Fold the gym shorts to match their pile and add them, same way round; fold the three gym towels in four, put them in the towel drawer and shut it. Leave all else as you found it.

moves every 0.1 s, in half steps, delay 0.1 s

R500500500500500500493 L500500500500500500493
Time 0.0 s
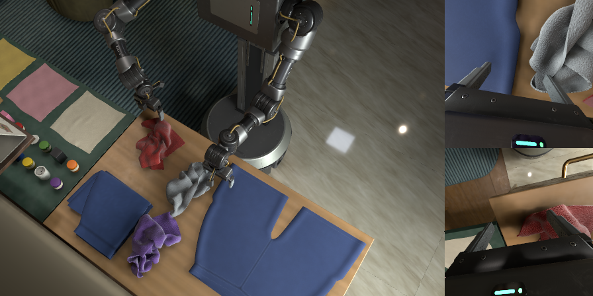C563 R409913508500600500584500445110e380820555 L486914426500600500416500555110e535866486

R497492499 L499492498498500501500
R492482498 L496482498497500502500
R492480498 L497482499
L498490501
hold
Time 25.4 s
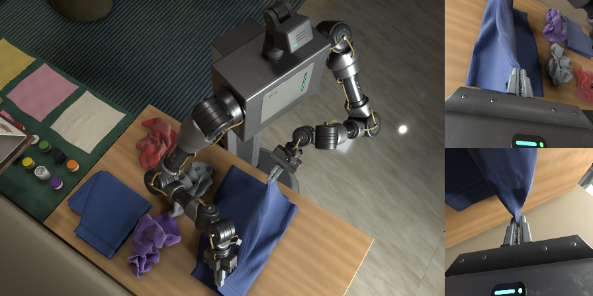C563 R485895317496574433584467458005e436867411 L532878411445568451422481560003e624861458

R465514520498498496500e532526581 L445528538502498494500
R466516519e522516567 L445534538502498494500
R468520520498498496500e508506553 L445538538504498493500
R471522520e494496542 L450540536502500491500
R471526520499500494500 L451544535502500491500
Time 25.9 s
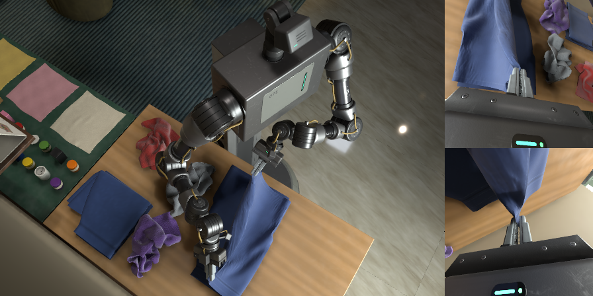C563 R477899323499573432584463460005e440870428 L518887421450572452421485559003e609869463

R472526518499498494500 L455548533503498490500
R475530518499498494500 L457552530503498490500e506480464
R477534515501498496500 L463556526503498490500e503464433
R481536510501498496500 L472562521505498488500e488466433
R485536509501498496500 L476566517505498488500e472478449
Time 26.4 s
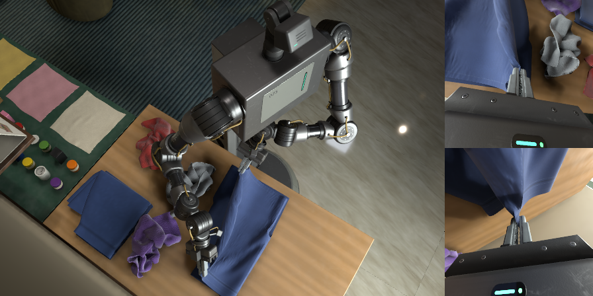C563 R471908327504573432583460461005e436867435 L507901428459578453418491557003e606866455

R488536508499498494500 L480566515505498488500e467490471
R491534508499498494500 L487562513505498488500e468500489
R493530505501498496500 L492552509503498490500e476502498
R497524503 L496540505502498491500e483504502
R500514500 L499526504e489504504
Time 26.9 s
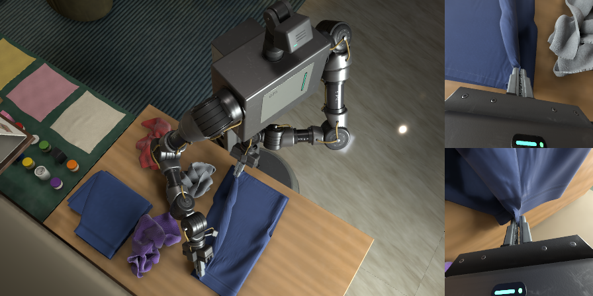C563 R468916328508573432582457462005e436867437 L504916431468583454417498555003e598864451

hold
hold
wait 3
R500500500
R500500500498500499500
hold
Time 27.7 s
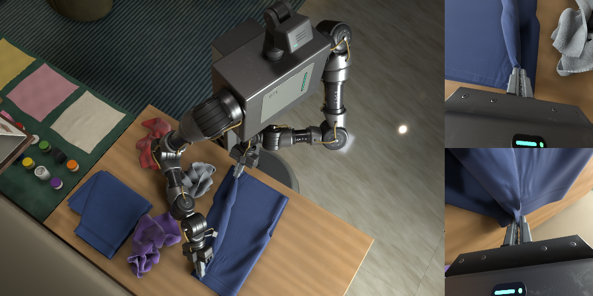C563 R469917328508573432582456462005e436867437 L504917431468583455417498555003e598864451

hold
hold
R499500502505502504503 L500502500502500501505
R499498502508504509513 L499502502500500503515
R499496502510504516500 L497500503501502506500
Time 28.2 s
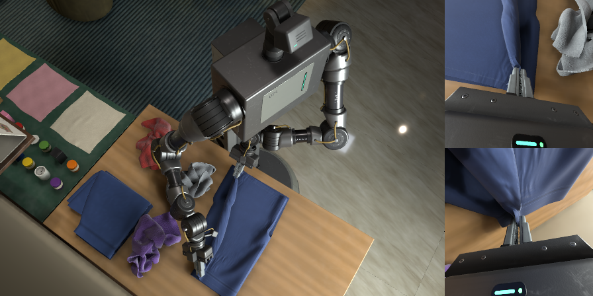C563 R468917329504576435583461459017e437868436 L503917431467583455417497555016e598864451

R496496502512506520518 L496498502501502506520
R491496505515508523500 L491498505502502510500
R485496511517510524505 L481498510504504514505
R474498522517510524500 L469498516504506517500e500502503
R462500534515508523503 L459498518506506518503e494512516
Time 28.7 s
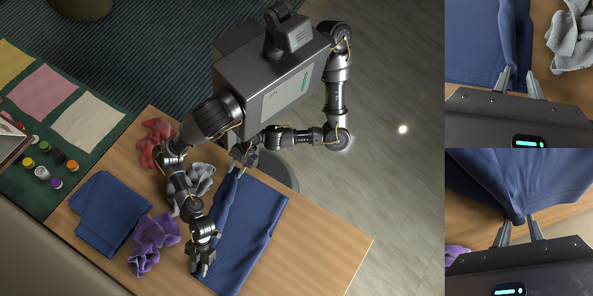C563 R465916331485582445585482450034e436868430 L499917433458580458419488558034e599863449

R463498532513506519500 L463496514506506518500e499512517
R474492525510504513500 L476492504506506515500
R488478518 L487480494507504514500
R494464513502502504503 L490468490505504512503
R497456513 L490458487505504512500
